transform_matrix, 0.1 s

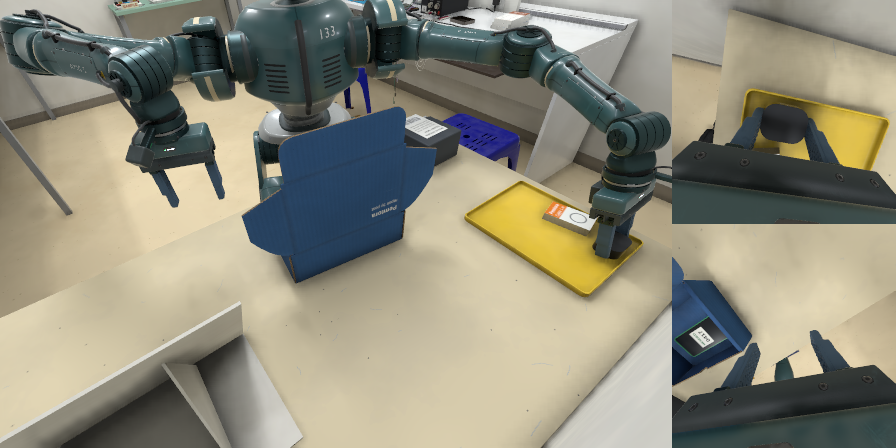R 436 -239 156, 0 2 -100, 0 -100 -2, 70. L 606 498 18, 24 10 -97, 40 -91 0, 55. Base. Camera 960 -62 518, -73 9 -68, 18 98 -7
right matrix: 1.000 -0.004 -0.003 0.436 -0.004 -1.000 0.018 -0.239 -0.004 -0.018 -1.000 0.156; gripper: 0.070
left matrix: 0.884 0.405 0.236 0.606 0.391 -0.915 0.104 0.498 0.258 0.000 -0.966 0.018; gripper: 0.055
base: 0.000 0.000 0.000

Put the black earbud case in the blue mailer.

right matrix: 1.000 -0.004 -0.004 0.436 -0.004 -1.000 0.018 -0.239 -0.004 -0.018 -1.000 0.156
left matrix: 0.885 0.403 0.234 0.606 0.390 -0.915 0.103 0.499 0.256 0.000 -0.967 0.030; gripper: 0.052
